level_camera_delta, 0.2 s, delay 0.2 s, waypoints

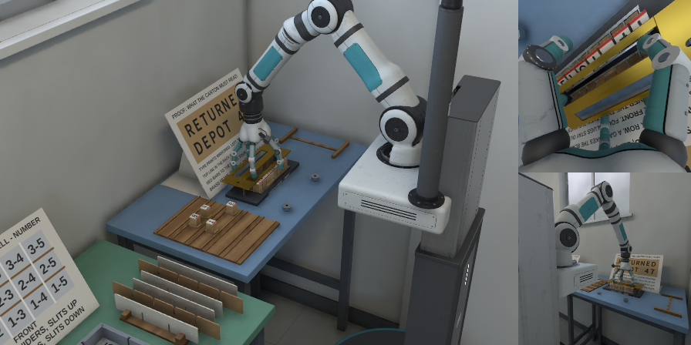R -10 1154 1986, 11 99 -7, -86 13 49, 143, tips 0 -78 147, 74 -24 147, 47 65 147, -47 65 147, -74 -24 147. Base. Camera 1220, 0 51 86, 100 1 0

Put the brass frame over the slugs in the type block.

R507500496501500501498t500500500i500500500m499499500r501499500l500500500 B500500500
